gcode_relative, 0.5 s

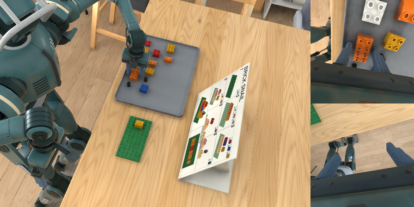R 325 -354 326, 0 0 -100, 0 -100 0, 110. L 363 286 23, 0 -1 -100, 100 4 0, 47. Base. Camera 645 -718 1241, -10 58 -81, 96 28 8

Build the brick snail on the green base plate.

T2 G91 G1 X0.9 Y-0.4 Z-0.2 A0.3 B-0.1 C0.1 S5.0
